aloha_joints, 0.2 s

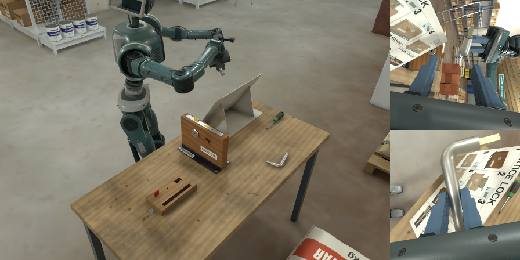R joints 94 48 -83 111 -80 63 -38, 463 -79 364, 20 54 -82, 95 10 30, 18. L joints 50 51 -46 95 -42 59 2, 484 115 364, 4 -98 -17, -29 -17 94, 47. Torso joints 497. Base. Camera 293 -1632 1131, 2 80 -60, 100 -2 0
[0.865, 0.891, -0.810, 1.656, -0.735, 1.035, 0.032, 0.43, 1.644, 0.844, -1.455, 1.936, -1.388, 1.101, -0.671, 0.16, 0.497, 0.000, 0.000, 0.000]

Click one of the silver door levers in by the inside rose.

[0.882, 0.812, -0.836, 1.692, -0.748, 0.948, 0.092, 0.43, 1.644, 0.846, -1.454, 1.937, -1.386, 1.101, -0.671, 0.00, 0.497, 0.000, 0.000, 0.000]
